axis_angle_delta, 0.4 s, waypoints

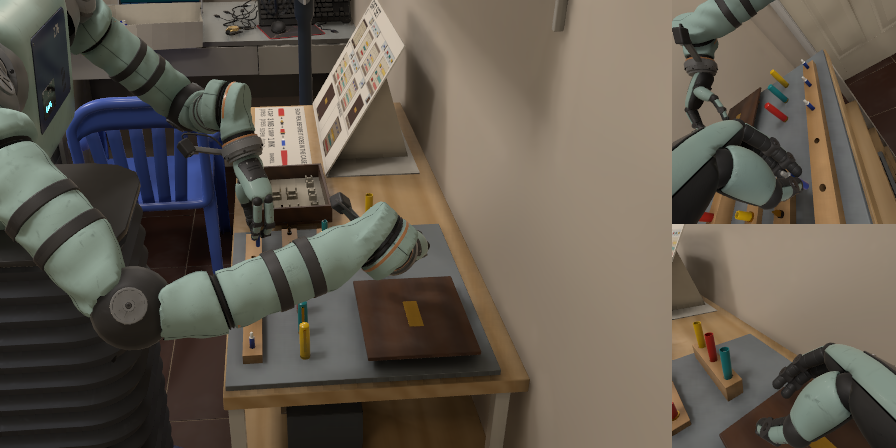R 551 -168 87, -26 59 -77, 91 42 0, 31, tips 13 18 105, 20 61 105, 5 61 106. L 364 -27 70, 0 0 -100, -50 87 0, 0, tips 13 -34 104, 20 -45 105, 6 -46 104. Base. Camera 392 -1082 661, 8 87 -48, 100 -9 0

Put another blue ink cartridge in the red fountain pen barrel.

right position: 0.0 0.0 0.0; gripper: 3.1; thumb: 0.0 0.0 0.0; index: 0.0 0.1 0.0; middle: 0.0 0.0 0.0
left position: 14.3 1.5 6.3; rotation: -0.92 -0.39 -0.08 2.5; thumb: 0.0 -0.5 -0.2; index: 0.0 0.3 -0.1; middle: 0.0 0.3 -0.1
